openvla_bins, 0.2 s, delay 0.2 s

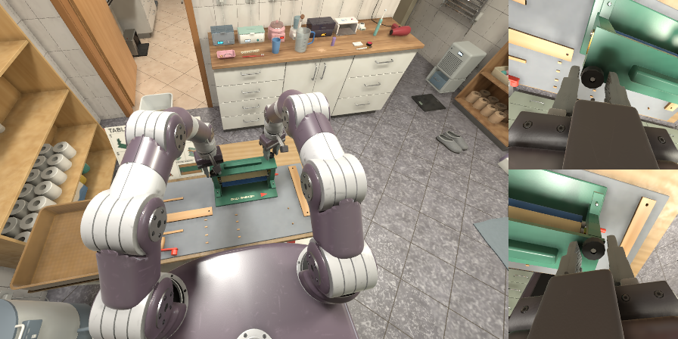R 71 -67 913, 0 55 84, 82 -48 31, 37. L -165 9 859, 0 56 83, 95 -27 18, 37. Base. Camera 1811, 0 -56 -83

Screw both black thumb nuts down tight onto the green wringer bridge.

128 128 128 128 128 128 0 128 128 128 128 128 128 0 128 128 128
